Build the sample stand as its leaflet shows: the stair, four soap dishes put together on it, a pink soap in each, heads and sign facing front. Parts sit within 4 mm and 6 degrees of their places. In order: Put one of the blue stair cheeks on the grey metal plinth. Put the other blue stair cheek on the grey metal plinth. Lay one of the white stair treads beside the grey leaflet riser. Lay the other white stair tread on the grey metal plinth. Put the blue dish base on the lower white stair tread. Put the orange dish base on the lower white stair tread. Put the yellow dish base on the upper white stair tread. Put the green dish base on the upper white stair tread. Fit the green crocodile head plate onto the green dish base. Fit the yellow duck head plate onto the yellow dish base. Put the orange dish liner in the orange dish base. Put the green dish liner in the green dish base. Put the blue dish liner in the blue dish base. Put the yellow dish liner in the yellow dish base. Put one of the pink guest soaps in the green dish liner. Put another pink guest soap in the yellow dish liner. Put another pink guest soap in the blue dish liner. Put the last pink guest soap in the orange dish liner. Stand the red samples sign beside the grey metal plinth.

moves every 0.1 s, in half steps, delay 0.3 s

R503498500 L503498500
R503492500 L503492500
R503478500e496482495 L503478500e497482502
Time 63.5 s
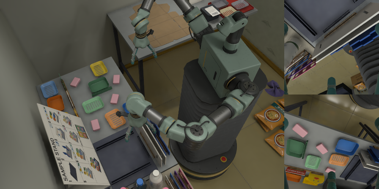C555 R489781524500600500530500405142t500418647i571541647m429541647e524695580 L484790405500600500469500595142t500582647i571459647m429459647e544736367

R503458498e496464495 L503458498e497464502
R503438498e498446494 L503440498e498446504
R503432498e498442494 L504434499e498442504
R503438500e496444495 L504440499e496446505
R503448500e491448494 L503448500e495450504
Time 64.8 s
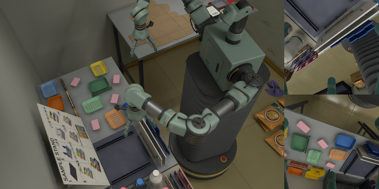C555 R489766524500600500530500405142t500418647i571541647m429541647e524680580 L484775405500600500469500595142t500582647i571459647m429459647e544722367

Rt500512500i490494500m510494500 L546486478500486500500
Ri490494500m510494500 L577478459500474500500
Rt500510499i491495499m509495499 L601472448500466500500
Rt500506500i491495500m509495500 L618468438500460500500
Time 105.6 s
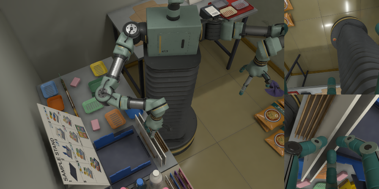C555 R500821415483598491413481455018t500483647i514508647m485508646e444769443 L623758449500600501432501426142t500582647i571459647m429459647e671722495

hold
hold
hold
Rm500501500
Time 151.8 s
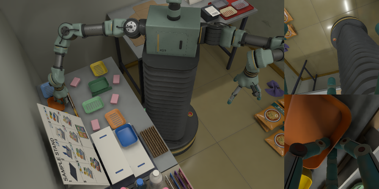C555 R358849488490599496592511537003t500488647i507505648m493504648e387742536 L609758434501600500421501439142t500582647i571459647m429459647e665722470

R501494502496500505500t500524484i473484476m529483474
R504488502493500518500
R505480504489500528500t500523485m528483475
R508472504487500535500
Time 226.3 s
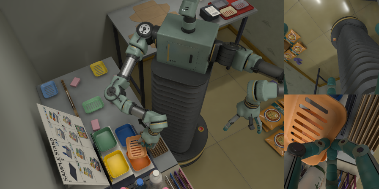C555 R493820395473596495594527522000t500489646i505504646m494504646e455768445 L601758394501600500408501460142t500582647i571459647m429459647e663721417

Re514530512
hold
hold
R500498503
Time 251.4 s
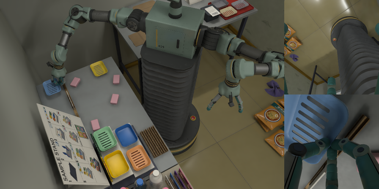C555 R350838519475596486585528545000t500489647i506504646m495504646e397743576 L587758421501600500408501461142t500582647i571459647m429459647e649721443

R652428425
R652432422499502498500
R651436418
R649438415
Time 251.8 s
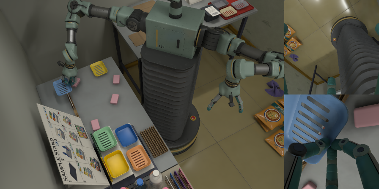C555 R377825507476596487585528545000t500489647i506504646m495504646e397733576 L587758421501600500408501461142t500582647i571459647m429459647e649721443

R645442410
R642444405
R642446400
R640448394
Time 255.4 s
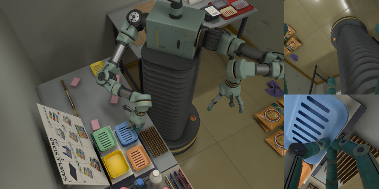C555 R476825424475596487585528544000t500489647i506504646m495504646e440779479 L587758421501600500408501461142t500582647i571459647m429459647e649721443

hold
R500506503
R500500503
hold
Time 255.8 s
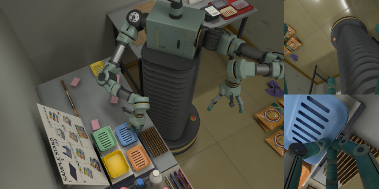C555 R476828424479597490587523544000t500489647i506504646m495504646e440781480 L587758421501600500408501461142t500582647i571459647m429459647e649721443

hold
Rt500517491
Rt500512494i487492491m512492491
Rt500503497i498499497m501498497
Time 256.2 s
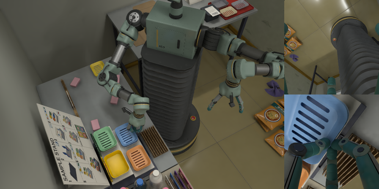C555 R476829424480597490587523544000t500489647i506504646m495504646e440782480 L587758421500600500408501461142t500582647i571459647m429459647e649721443

Rt500497499i506503500m493503500
Rt500496500i507503501m493503501
hold
R500496503i504502501
R504484505
R505470506
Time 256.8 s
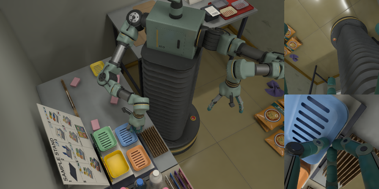C555 R476829424480597490587523544010t500485646i510506646m489506646e440782481 L587758421501600500408501461142t500582647i571459647m429459647e649721443

R508458507
R506458508t500501500
R505468506
hold
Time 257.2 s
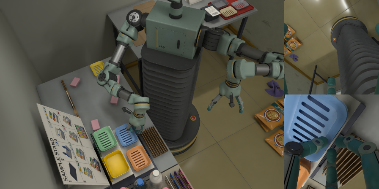C555 R477827424479597490587523544014t500484647i513508646m488507647e439779479 L587758421501600500408501461142t500582647i571459647m429459647e649721443

hold
R500496503
hold
hold
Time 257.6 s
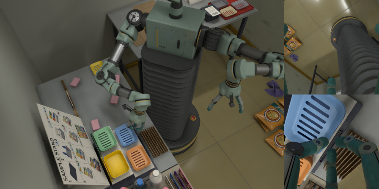C555 R478823425479597490587523544014t500485647i513508646m487507647e438776478 L587758421500600500408501461142t500582647i571459647m429459647e649721443

R500484503t500496500i503502500m496502500
R500470503
R500454503
R500448503e494464485
R500452503
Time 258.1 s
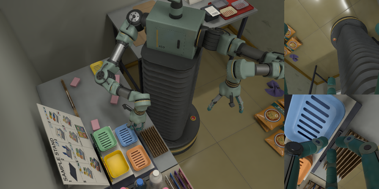C555 R478821425479597490587523544019t500482647i515509646m485508646e438774477 L587758421501600500408501461142t500582647i571459647m429459647e649721443

R500462503
hold
hold
hold
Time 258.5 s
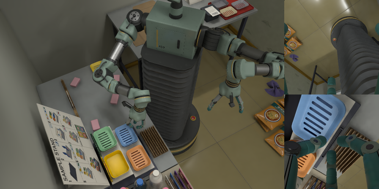C555 R478814424479597490587523544022t500481647i516510646m484509647e437768475 L587758421501600500408501461142t500582647i571459647m429459647e649721443

hold
R500496503 B501501499
B504507494
R500496503 B511517485
B520529474
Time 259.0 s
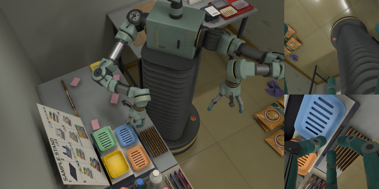C555 R478813424479597490587523544022t500481647i516510646m484509647e436767475 L587758421501600500408501461142t500582647i571459647m429459647e649721443

B528539465
B534547458
B536551455
B536551454
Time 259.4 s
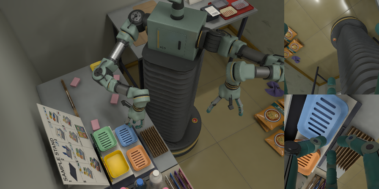C555 R476812421479597490589523539022t500481647i516510646m484509647e440767471 L586757412501600499406501466142t500582647i571459647m429459647e650721425

B533547457
B528540464
B521530473
B513518483
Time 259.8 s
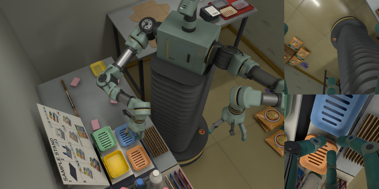C555 R477813407478597494593523529022t500481647i516510646m484509647e444767464 L584759385500600501403501476142t500582647i571459647m429459647e649721398

hold
hold
hold
hold
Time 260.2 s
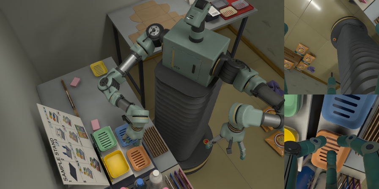C555 R474813399478597496595523522022t500481647i516510646m484509647e446767459 L580758368501600501401501484142t500582647i571459647m429459647e645721375

hold
hold
hold
hold
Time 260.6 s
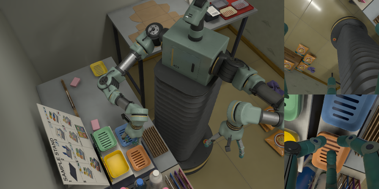C555 R474812401478597495595523521022t500481647i516510646m484509647e446767459 L579757370501600500401501485142t500582647i571459647m429459647e645721375

hold
hold
hold
hold
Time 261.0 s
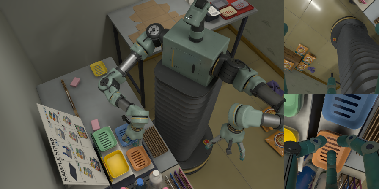C555 R474813399478597496595523521022t500481647i516510646m484509647e446767458 L580758368501600500401501484142t500582647i571459647m429459647e645721375

hold
R491488522500510500500
R481480542500522500500
R466476568498536501500
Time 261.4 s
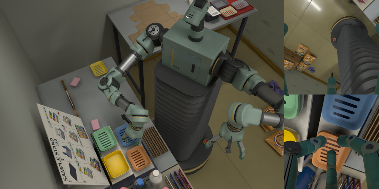C555 R474813400478597495595523521022t500481647i516510646m484509647e446767458 L579758369501600500401501485142t500582647i571459647m429459647e645721375

R455480587500546500500
R441488610500558500500e434456572
R429494632501568502500e428460594
R421502648501578502500e425464617
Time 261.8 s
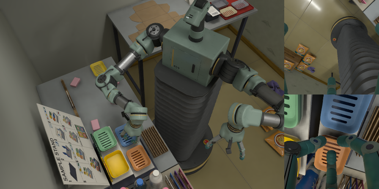C555 R472811404477597497596523512022t500481647i516510646m484509647e442763461 L580758369501600500401501484142t500582647i571459647m429459647e645721375

R417506656501582502500e431468630
R414512658501584502500e439474642
R412514659503582500500e449478651
R412518659503582500500e461484660
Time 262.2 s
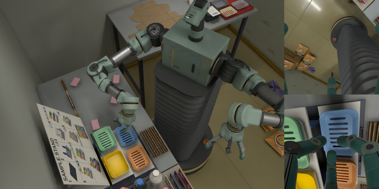C555 R460810426477597506593524473022t500481647i516510646m484509647e428755481 L579758369501600500401501485142t500582647i571459647m429459647e645721375

R414518658503582500500e475488662
R415520660503582500500
R414522658503582500500
R415524660503582500500
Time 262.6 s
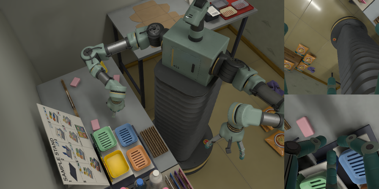C555 R445812452482597517571524434022t500481647i516510646m484509647e420751506 L579758369501600500401501484142t500582647i571459647m429459647e645722375

R414526658502584503500
R416528657502582503500
R416530657503582500500
R417532658503582500500
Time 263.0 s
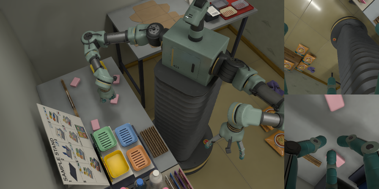C555 R432816478492597524534526409022t500481647i516510646m484509647e421749534 L579758369501600500401501484142t500582647i571459647m429459647e645721375

R417532658503582500500
R418536657503582500500
R418538657501582502500
R422542655501582502500
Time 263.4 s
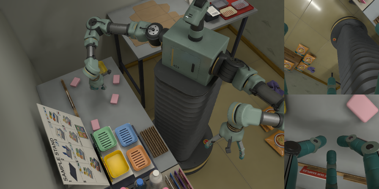C555 R418822503504596527490527404022t500481647i516510646m484509647e427743555 L579758369501600500401501484142t500582647i571459647m429459647e645721375

R425544652501580502500
R435546640501572502500
R444548625501564502500
R458548600501554502500
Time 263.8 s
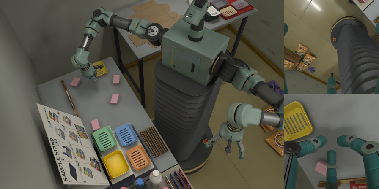C555 R405829528516596524448528420022t500481647i516510646m484509647e432739565 L579758369501600500401501484142t500582647i571459647m429459647e645721375

R470548580501546502500
R482542559500536500500
R490536543501528502500
R497522525501518502500
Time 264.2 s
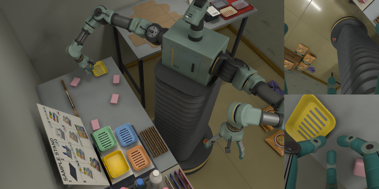C555 R396837547524596517423529443022t500481647i516510646m484509647e433741565 L579758369501600500401501484142t500582647i571459647m429459647e645721375

hold
hold
R503498500500500500500
hold
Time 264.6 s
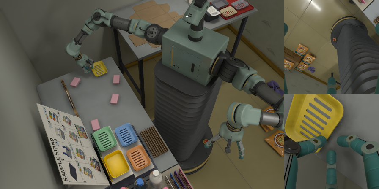C555 R394843553526596514415529455022t500481647i516510646m484509647e432743564 L579758369501600500401501484142t500582647i571459647m429459647e645721375

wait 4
R503496498
hold
hold
R504498499
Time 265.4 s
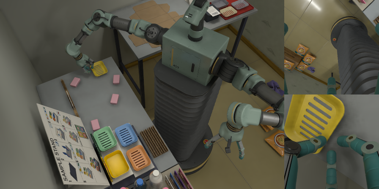C555 R394843554526596514415529456022t500481647i516510646m484509647e432744564 L579758369501600500401501484142t500582647i571459647m429459647e645721375

hold
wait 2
R506512505
R510526507
R513538508
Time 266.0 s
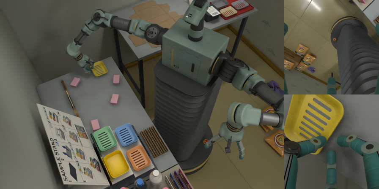C555 R394843553526596514415529456022t500481647i516510646m484509647e432743564 L579758369501600500401501484142t500582647i571459647m429459647e645721375

R513538508
R509526506
hold
hold
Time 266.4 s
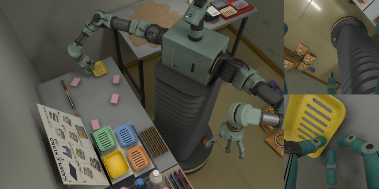C555 R396848554526596514415530456022t500481647i516510646m484509647e431746562 L579758369501600500401501484142t500582647i571459647m429459647e645721375

hold
hold
Rt500505500i496497500m504498500
hold
